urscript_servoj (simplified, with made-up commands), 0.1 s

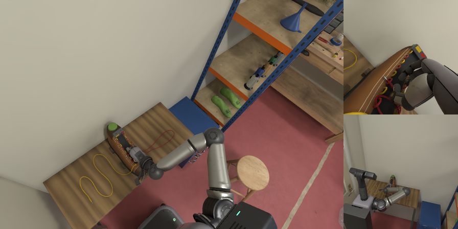R joints 108 47 52 129 12 71 -69, 517 -85 117, 48 0 -88, 88 1 48, 5, tips 15 27 91, 15 52 92, 6 37 62, -8 34 55. Torso joints 781. Base. Camera 251 88 1043, 27 -46 -84, -68 -71 17
servoj([1.8808, 0.8178, 0.9046, 2.2559, 0.2029, 1.2326, -1.2032])
rq_move(240)
set_thumb([0.015, 0.027, 0.091])
set_index([0.015, 0.052, 0.092])
set_middle([0.006, 0.037, 0.062])
set_ring([-0.008, 0.034, 0.055])
set_torso([0.781])
set_base([0.000, 0.000, 0.0000])

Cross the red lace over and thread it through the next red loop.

servoj([1.8751, 0.6742, 0.9179, 2.2166, 0.2918, 1.3983, -1.2433])
set_middle([0.006, 0.037, 0.061])
